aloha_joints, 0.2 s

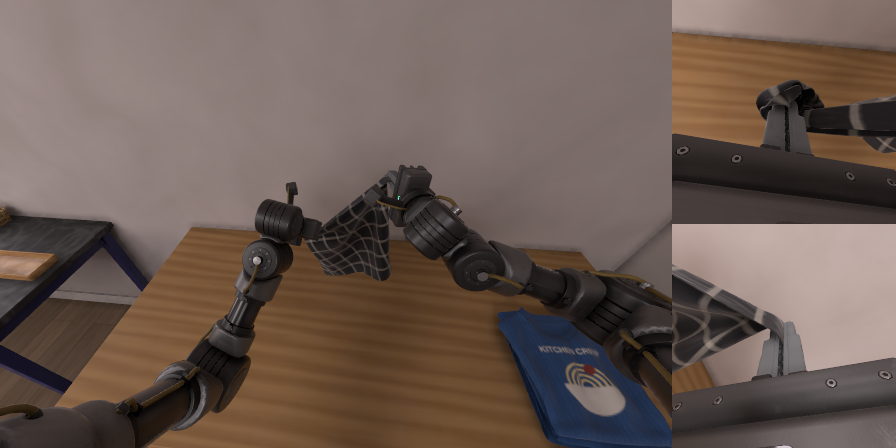R joints 65 25 -74 118 22 -74 -33, 648 -55 1345, 96 25 -14, 16 -7 98, 2. L joints 30 1 -19 108 8 -95 4, 645 154 1163, 67 -7 -74, -13 -99 -3, 2. Torso joints 944. Base. Head 7 41. Camera 134 10 1648, 75 9 -66, 12 -99 0
[0.526, 0.018, -0.329, 1.879, 0.137, -1.652, 0.067, 0.02, 1.127, 0.444, -1.300, 2.056, 0.388, -1.283, -0.584, 0.02, 0.944, 0.000, 0.000, 0.000, 0.122, 0.721]

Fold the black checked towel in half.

[0.525, 0.031, -0.336, 1.872, 0.135, -1.651, 0.073, 0.00, 1.121, 0.447, -1.286, 2.061, 0.383, -1.283, -0.579, 0.00, 0.944, 0.000, 0.000, 0.000, 0.122, 0.721]
